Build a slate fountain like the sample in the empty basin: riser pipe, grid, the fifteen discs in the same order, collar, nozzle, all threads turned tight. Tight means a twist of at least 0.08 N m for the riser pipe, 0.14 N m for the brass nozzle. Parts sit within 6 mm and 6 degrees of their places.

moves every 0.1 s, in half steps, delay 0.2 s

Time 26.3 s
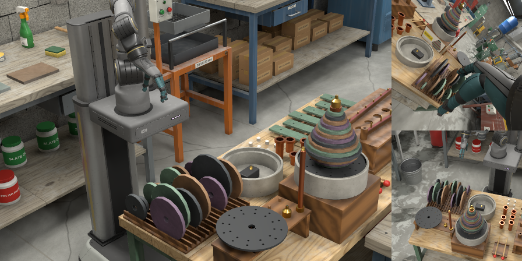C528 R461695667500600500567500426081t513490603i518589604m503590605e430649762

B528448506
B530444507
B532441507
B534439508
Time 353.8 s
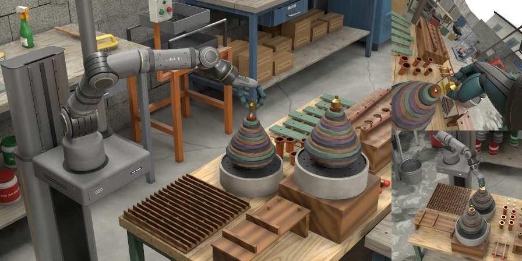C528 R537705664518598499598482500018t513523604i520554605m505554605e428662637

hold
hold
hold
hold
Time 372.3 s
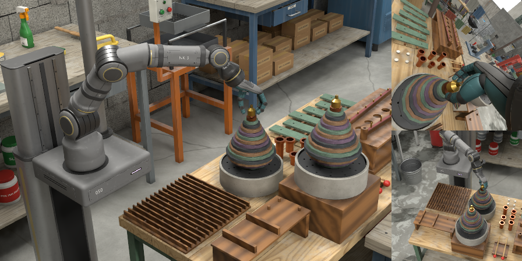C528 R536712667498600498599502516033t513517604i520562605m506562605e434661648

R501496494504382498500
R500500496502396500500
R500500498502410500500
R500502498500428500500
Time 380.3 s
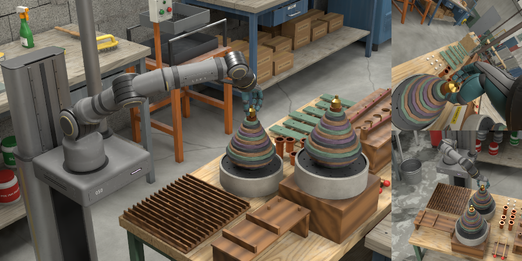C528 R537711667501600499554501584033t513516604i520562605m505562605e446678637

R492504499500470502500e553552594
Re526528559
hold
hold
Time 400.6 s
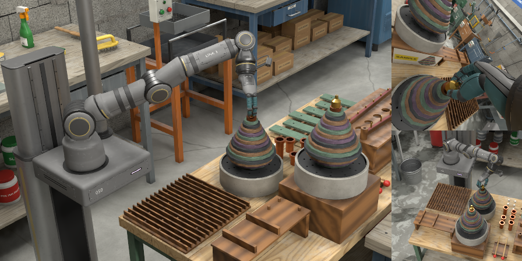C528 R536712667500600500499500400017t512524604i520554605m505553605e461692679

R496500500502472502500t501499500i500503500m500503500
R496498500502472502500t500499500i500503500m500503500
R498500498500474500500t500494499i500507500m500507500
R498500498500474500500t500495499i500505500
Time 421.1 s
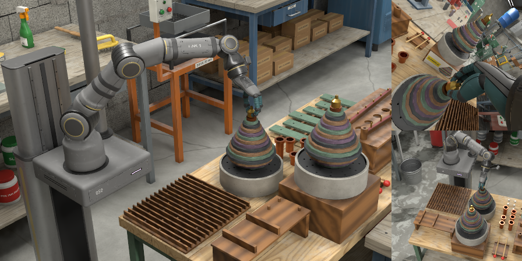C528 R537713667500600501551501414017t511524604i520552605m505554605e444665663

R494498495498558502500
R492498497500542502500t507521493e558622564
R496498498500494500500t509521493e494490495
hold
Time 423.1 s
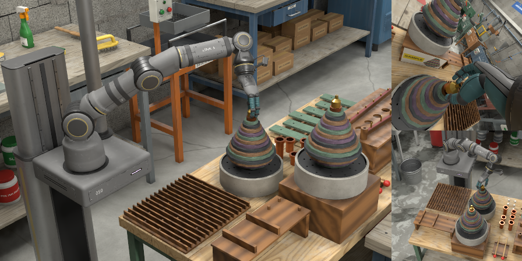C528 R537713667500600500513500401036t512514604i520563605m505563605e456680672

Ri500501500
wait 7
R498490498500494500500t500495500i500504500m500505499
R498480498502484500500t500493500i500507500m500507499
R498466498502472500500m500506500e480468478
R496456498502464500500
R493452491500458500500
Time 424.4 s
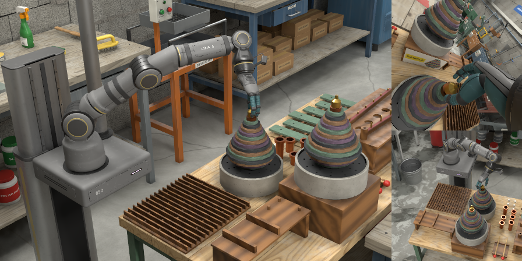C528 R537711667500600500519500402045t512511604i520568605m505568605e455679672

R482452484500458498500
R454460461500460498500
R424470440500464500500
R403478424500464500500
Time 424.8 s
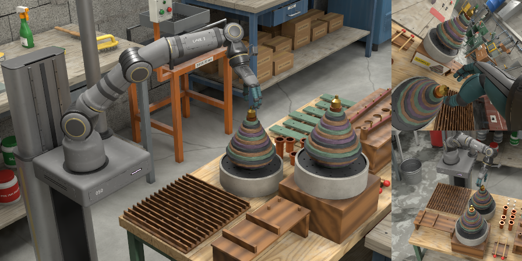C528 R535703665500600501542501409049t512508604i520570605m505570605e449670666

R399482423500462500500
R405486428500460502500
R414488435500458502500
R426488440500458502500
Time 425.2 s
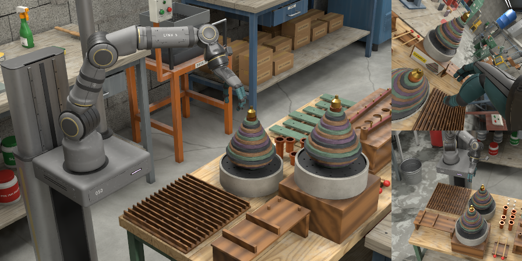C528 R520699653500600500562500421049t512508604i520571605m505570605e426655660

R437488447500460500500
R452490459500466500500
R465492470500476500500
R480496482500486500500
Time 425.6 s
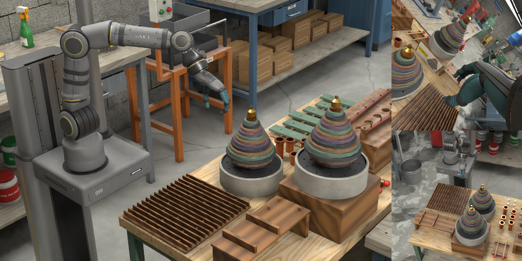C528 R507697643500600500579500439049t512508604i520571605m505570605e408650667

hold
hold
hold
hold
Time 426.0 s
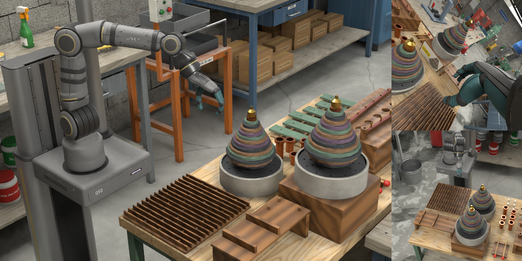C528 R503696640500600500584500446049t512508604i520571605m505570605e403649670

hold
hold
hold
hold
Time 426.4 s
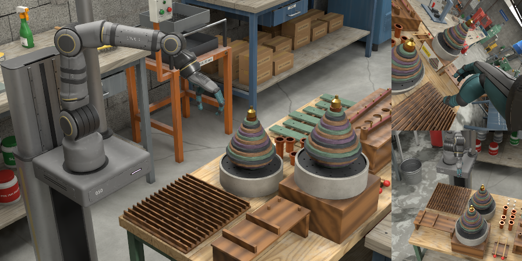C528 R503696640500600500584500446049t512508604i520571605m505570605e403649670

hold
hold
hold
hold
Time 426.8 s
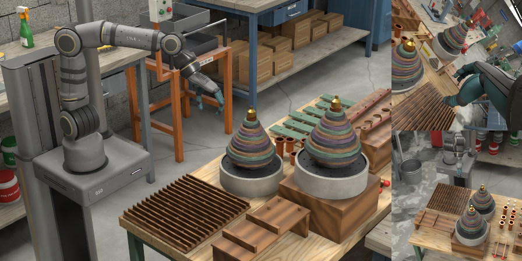C528 R503696640500600500584500446049t512508604i520571605m505570605e403649670

done
